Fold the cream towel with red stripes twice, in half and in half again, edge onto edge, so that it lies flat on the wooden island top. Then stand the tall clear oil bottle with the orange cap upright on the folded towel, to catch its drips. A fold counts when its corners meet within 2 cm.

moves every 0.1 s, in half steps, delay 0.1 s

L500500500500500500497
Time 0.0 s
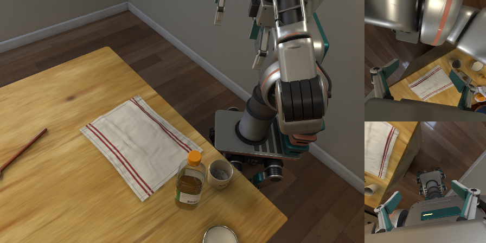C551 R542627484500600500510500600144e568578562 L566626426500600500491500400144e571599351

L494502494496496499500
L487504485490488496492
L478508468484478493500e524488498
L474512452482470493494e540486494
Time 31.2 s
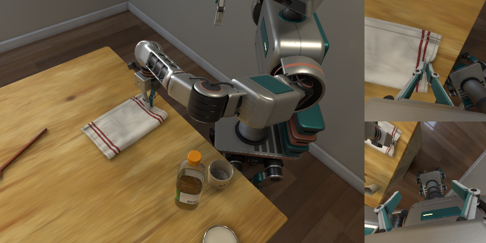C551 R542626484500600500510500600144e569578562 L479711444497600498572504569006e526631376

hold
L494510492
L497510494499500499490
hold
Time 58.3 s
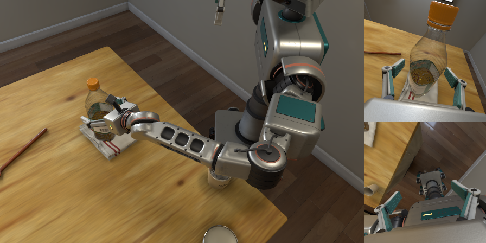C551 R542627484500600500510500600144e569578562 L441678407432543560566500575120e564644334

L559444448
L562442448
L562442445
L560444447
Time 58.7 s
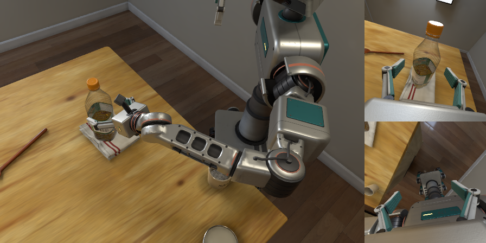C551 R542627484500600500510500600144e568578562 L451669399432543560566500575120e576646329

L559444448
L553448454
L543458461
L529472476
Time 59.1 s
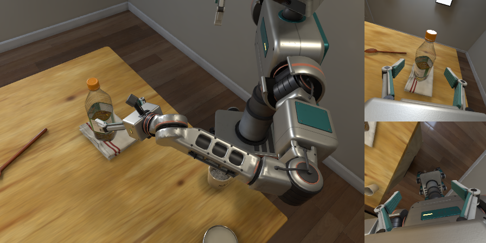C551 R542627484500600500510500600144e568578562 L461660390432543560566500575120e585649326

L515488487
hold
hold
hold
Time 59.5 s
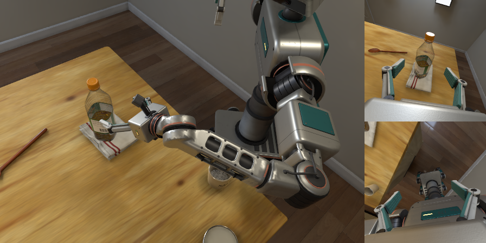C551 R542627484500600500510500600144e569578562 L463658388433543560566500575120e586650326

hold
hold
hold
hold
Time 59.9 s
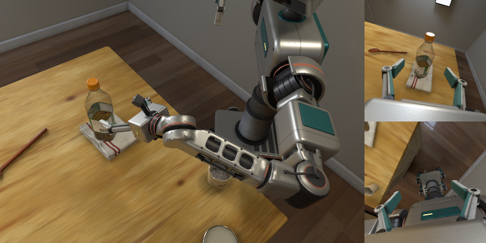C551 R542627484500600500510500600144e569578562 L463658388433543560566500575120e586650326

hold
hold
hold
hold
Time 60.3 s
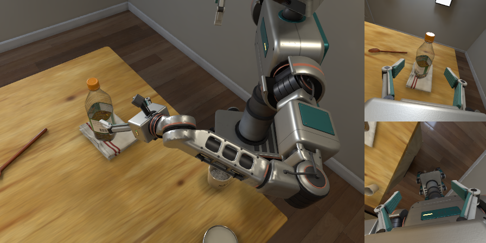C551 R542627484500600500510500600144e569578562 L463658388433543560566500575120e586650326

done
